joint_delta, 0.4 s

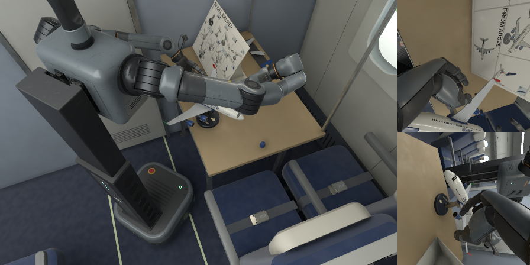R joints 36 69 -57 55 -48 106 -4, 466 -365 1025, 16 63 -76, -92 37 11, 21, tips 17 21 124, 26 72 125, 6 44 74, -13 40 67. L joints 42 33 -65 81 -90 43 -61, 478 -130 980, -5 -99 -16, -8 -15 99, 19, tips 17 -29 123, 25 -65 124, 6 -65 125, -13 -40 66. Torso joints 814. Base. Camera -321 -660 1939, 44 33 -84, 52 -85 -6

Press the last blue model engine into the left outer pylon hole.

R329535575416670449447501t500500500i500500500m500500500r500500500 L508486501481502502498499t500500500i500500500m500500500r500500500 B500500500
